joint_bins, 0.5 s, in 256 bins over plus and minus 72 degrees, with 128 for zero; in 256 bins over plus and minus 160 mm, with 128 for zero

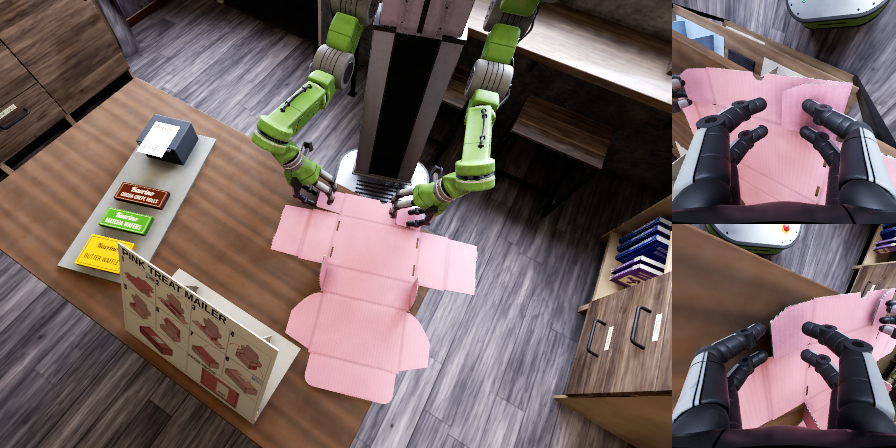R joints 15 -21 54 69 80 -138 -44, 438 -178 30, 0 45 -89, 1 89 45, 40, tips 18 -28 147, 18 28 147, -18 28 146, -18 -29 146. L joints -5 -31 73 56 66 -117 -44, 440 56 34, 0 -45 -89, 0 89 -45, 39, tips 18 27 147, 18 -27 147, -18 -27 147, -18 28 147. Torso joints 691. Base. Camera 944 -49 880, -45 -7 -89, -22 98 3

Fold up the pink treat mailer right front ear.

120 126 129 131 125 133 132 82 128 128 128 128 128 128 128 128 128 128 128 128 128 128 128 128 128 128 128 103 129 129 127 128 128 128 128 128 128 128 128 128 128 128 128 128
